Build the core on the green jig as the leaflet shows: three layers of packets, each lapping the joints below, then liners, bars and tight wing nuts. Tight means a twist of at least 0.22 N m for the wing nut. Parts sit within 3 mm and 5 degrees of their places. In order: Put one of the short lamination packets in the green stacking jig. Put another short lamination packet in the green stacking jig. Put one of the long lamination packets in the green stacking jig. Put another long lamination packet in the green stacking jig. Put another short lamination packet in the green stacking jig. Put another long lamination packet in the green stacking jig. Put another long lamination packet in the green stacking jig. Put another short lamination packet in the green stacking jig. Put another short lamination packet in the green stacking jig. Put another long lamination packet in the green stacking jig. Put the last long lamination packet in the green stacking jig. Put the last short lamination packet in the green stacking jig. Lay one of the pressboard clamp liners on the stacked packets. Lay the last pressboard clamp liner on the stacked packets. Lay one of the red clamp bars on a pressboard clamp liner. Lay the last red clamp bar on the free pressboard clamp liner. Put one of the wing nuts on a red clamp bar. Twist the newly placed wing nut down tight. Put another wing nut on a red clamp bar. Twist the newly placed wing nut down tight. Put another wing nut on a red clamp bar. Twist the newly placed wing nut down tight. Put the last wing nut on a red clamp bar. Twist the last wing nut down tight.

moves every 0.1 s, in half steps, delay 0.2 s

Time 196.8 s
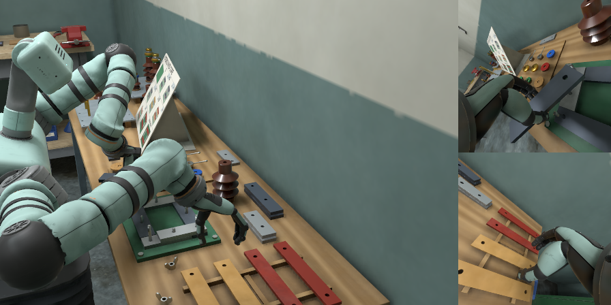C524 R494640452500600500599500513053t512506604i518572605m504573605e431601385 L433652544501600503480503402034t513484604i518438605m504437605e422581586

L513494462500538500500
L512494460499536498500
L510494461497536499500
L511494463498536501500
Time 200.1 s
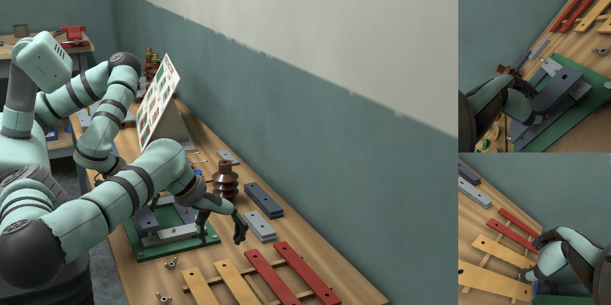C524 R494640452500600500599500513053t512506604i518572605m504573605e431601385 L444661516500600504408502462034t513484604i518438605m504438605e428584571

L496502501
L496502501
hold
hold
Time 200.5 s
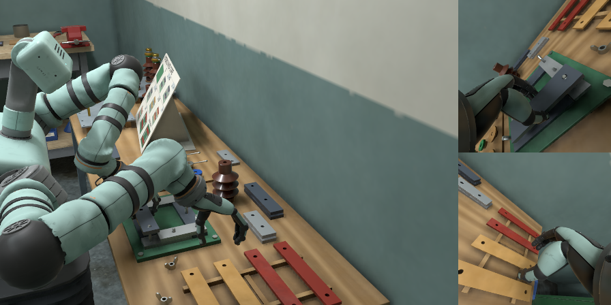C524 R494640452500600500599500513053t512506604i518572605m504573605e431601385 L444663516500600504408502462034t513484604i518438605m504438605e429586570

hold
L496492501
L496488501
L494490500
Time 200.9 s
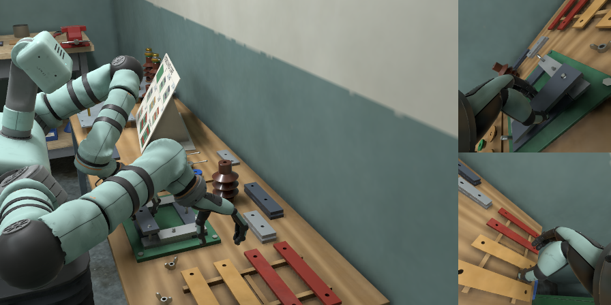C524 R494640452500600500599500513053t512506604i518572605m504573605e431601385 L444664516500600504408502462034t513484604i518438605m504438605e429586570

hold
hold
hold
L498496501
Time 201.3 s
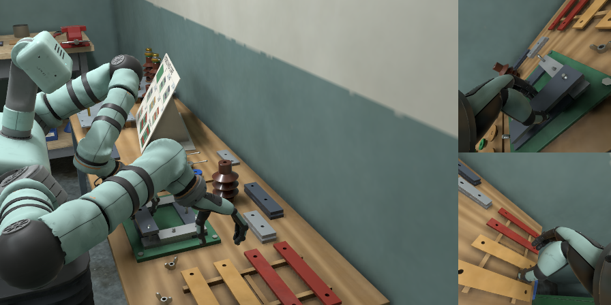C524 R494640452500600500599500513053t512506604i518572605m504573605e431601385 L443663516500600504408502462034t514484604i518438605m504438605e429585570

L501496502
L501498502
L498498501
L496496501
